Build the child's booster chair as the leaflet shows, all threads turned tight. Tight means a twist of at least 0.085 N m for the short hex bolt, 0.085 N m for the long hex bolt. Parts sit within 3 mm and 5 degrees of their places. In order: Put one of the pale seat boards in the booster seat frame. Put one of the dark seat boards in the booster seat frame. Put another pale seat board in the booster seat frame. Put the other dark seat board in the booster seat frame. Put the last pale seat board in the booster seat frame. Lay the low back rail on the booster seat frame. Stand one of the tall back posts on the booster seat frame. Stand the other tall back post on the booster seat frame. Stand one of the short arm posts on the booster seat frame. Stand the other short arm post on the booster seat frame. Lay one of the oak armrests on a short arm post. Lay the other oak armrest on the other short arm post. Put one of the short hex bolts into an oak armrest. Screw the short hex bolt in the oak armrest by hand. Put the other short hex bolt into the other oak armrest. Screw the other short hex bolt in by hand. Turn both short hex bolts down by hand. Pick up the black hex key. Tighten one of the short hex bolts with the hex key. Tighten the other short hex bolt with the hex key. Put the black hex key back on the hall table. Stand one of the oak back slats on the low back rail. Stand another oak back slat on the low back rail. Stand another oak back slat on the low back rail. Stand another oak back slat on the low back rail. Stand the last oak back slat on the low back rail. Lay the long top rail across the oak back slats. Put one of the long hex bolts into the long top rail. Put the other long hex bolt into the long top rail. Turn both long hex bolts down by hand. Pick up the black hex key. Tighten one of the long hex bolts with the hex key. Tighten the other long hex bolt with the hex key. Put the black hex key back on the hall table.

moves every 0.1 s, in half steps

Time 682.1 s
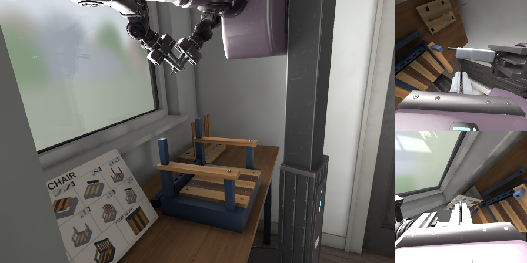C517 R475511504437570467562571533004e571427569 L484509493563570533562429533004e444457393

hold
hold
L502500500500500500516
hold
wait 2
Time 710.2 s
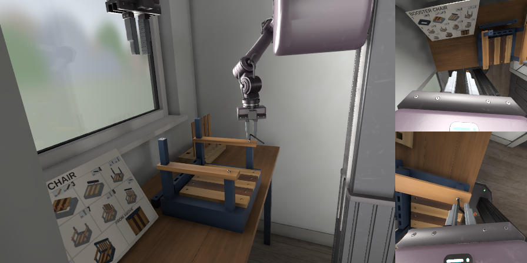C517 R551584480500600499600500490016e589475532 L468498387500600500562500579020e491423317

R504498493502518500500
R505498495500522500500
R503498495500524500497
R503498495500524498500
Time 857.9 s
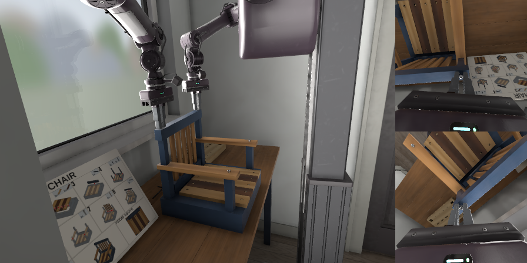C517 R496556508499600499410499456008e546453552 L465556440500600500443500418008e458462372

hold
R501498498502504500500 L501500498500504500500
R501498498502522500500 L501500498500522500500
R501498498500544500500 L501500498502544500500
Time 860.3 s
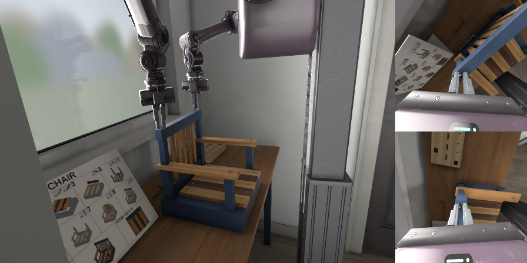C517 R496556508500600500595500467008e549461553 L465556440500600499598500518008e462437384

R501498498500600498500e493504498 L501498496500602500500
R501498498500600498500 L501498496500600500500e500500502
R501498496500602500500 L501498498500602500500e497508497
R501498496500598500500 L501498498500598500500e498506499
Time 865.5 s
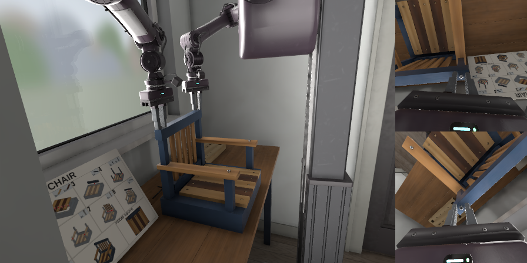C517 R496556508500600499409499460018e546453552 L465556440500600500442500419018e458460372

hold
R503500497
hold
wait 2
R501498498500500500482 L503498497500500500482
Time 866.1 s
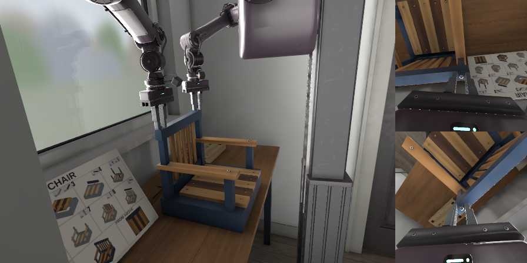C517 R496556508500600500409499460018e546453552 L465556440500600500442500419018e458460372

hold
L501498498
hold
hold
hold
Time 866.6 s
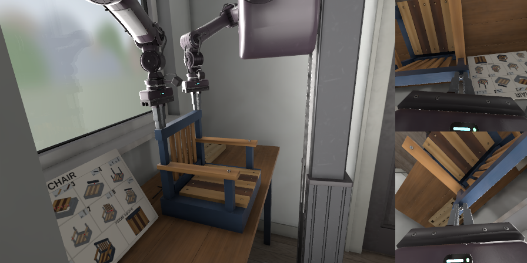C517 R496556508500600499409499460009e546453552 L465556440500600500442500419009e458460372

R501498498502510500500 L501500498500512500500
R501498498500532500500 L501500498500532500500
R501498498500558500500 L501500498502558500500
R501498498500582500500 L501498498502582500500e500478506
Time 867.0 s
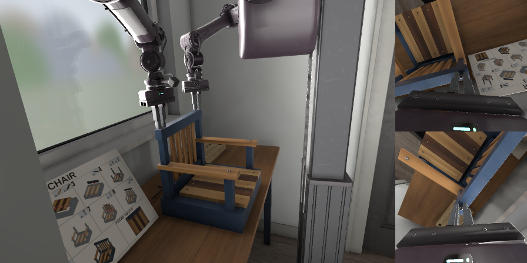C517 R496556508500600500403500476009e546454552 L465556440500600500428500430008e458459372

R501498498500596500500 L501498498500596500500
R503498497500602500500 L501498498500600500500
R503498497500602500500 L503498497500602500500e502472508
R501498498500602500500e493502498 L503498497500602500500
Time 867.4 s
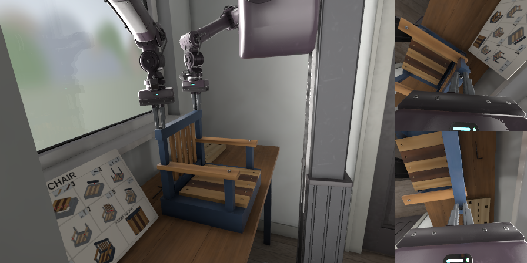C517 R496556508499600500417500555009e547457553 L465556440500600500400500506008e458453375

R501498498500600500500 L503498497500600500500
R501498498502600500500 L501498498502602500500
R503498497502602500500 L501498498502602500500
R501498498500602500500 L501498498500602500500
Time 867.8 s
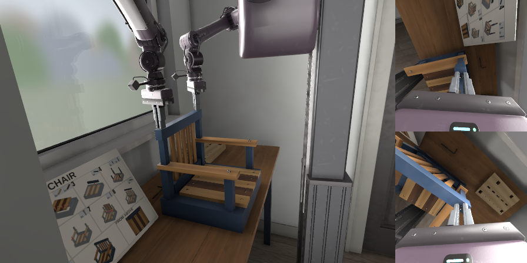C517 R496556508500600501479499598009e547458553 L465556440501600500433500574008e459447377

R501498498500602500500 L501498498500602500500e507472519
R503498497500600500500e495504497 L501498498502600501500
R503498497500600500500 L503498497502600500500
R503498497500602500500 L503498497500602500500e509472520
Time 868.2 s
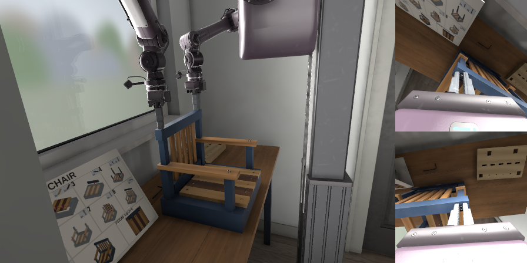C517 R496556508500600500554500584009e548459553 L465556440500600500504500600008e461441381

R501498498500602500500 L501498498500602500500
R501498498500600498500 L501498498500600500500e505486511
R501498498500600498500 L501498496502600500500
R503496495502602500500e493500498 L501498496502602500500e500498502
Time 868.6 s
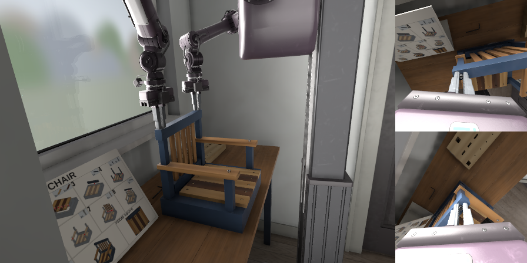C517 R496556509500600499597500522009e548461553 L465556440500600500573500568008e462437384

R503496495502602500500 L503498497500602500500e499502502
R501496496500602500500 L501498498500602500500e498506500
R501498498500602500500 L501498498500602500500e498506499
R501498498500600500500 L503498497500600500500e500500500
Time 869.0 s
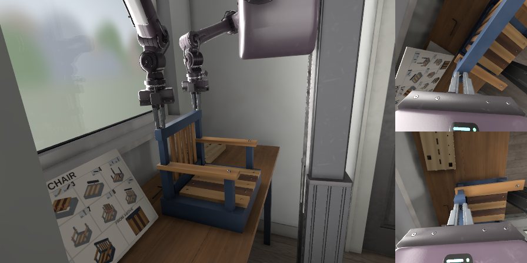C517 R496556508500600500585500447009e548461553 L465556440500600499600500496008e462437384

R501496498500600500500 L503498497500600500500e501498504
R501496498500602500500 L501498498500602500500e500498502
R501496498500590500500 L501498498500590500500e498504500
R501496498500570500500 L501498496500570498500e497506497
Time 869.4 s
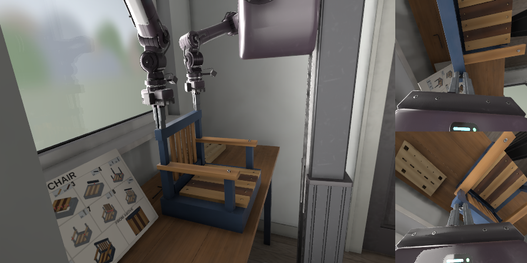C517 R496556508500600500527500404009e549463553 L465556440499600499571500430008e462437384

R501496498500544500500 L501498496500544498500
R503496497500518500500 L503498497500518500500
R503496497500504500500
hold
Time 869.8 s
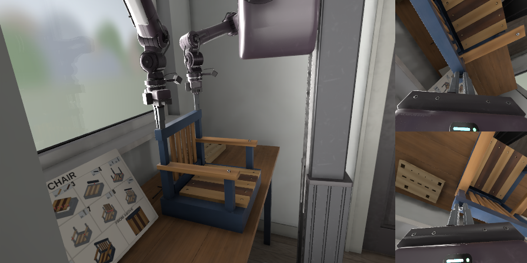C517 R496556508500600500507500400009e549463553 L465556440500600499556500417008e462437384

hold
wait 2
L501496496
R501494496
hold
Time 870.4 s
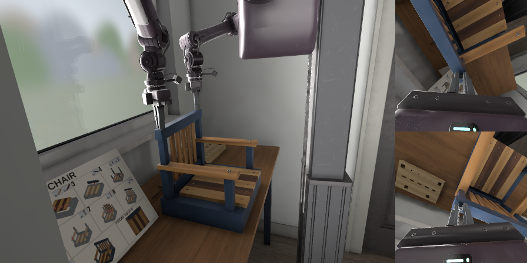C517 R496556508500600499507499400009e549463553 L465556440500600499556500417008e462437384

hold
R501496498
R501496498500500500510 L503496497500500500510
hold
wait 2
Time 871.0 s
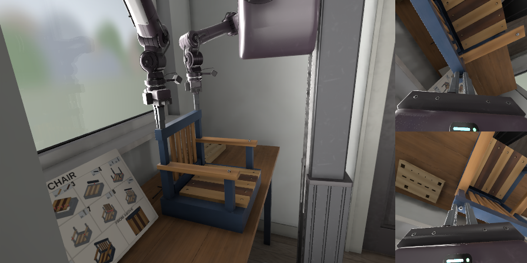C517 R496556508500600499507499400019e549463553 L465556440500600500556500417009e462437384

hold
hold
R501498498500498500500 L501500498
R501500498500490500500 L501502498500490500500
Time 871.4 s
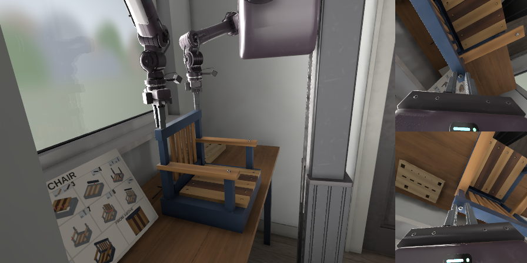C517 R496556508500600499508499400019e549463553 L465556440500600499556500417018e462437384

R501500498500478500500 L501502496500476500500
R503500497500462500500 L501500496502464500500
R503498497500448500500 L501498498500452500500
R501498498500424500500 L503498497500430500500
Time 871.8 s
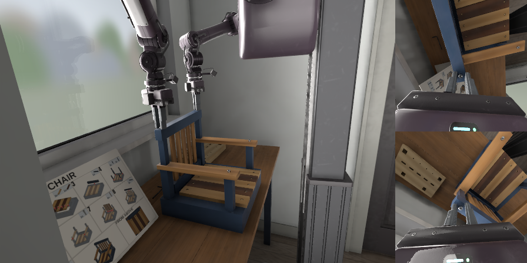C517 R496556508500600499535499406019e549463553 L465556440500600499576499435018e461440382

R501498498500402502500e491494496 L501498498500410502500
R501498498500394502500 L501500498500402500500
R501498498500392500500 L501500498500400500500
R501498498502392500500e487492497 L501498498500400500500
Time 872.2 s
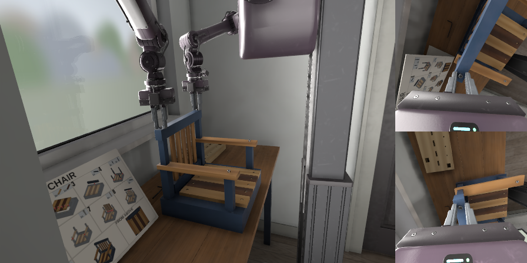C517 R496556508501600499591499458019e549462553 L465556440500600500600500502018e459446378

R501498498500394502500 L501498498500400500500
R501498496500394500500 L501500496500402500500
R503498497500392500500e489494499 L503500497500402500500e496522493
R501498498500392500500 L503498497500400502500
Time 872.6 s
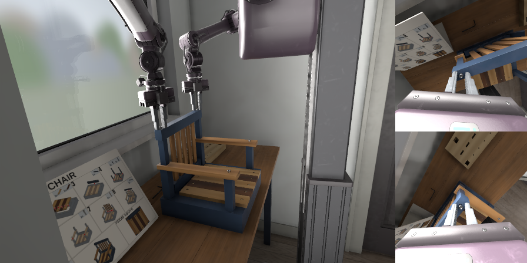C517 R496556508501600500593499538019e548460553 L465556440501600500571500570018e458452375

R502498500500392502500 L501498498500400500500
R503498497500392500500e491490496 L501500498500400500500
R501498498500392500500 L501498498500400500500
R499498496500392500500 L501498498500400500500e499518494
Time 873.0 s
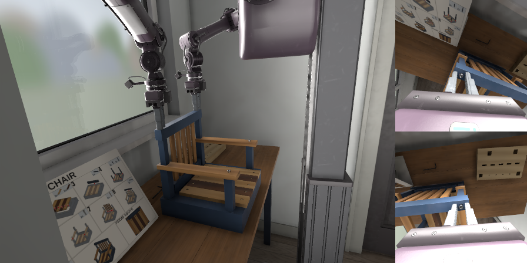C517 R496556508500600500535500594019e547458553 L465556440500600500502500600018e458458372

R501498498500392500500 L501498498500400500500
R504498499500392500500 L503500497498400500500e499508504
R503498497500392502500 L501500498500400500500e499500502
R501498498500392502500 L501498498500402500500
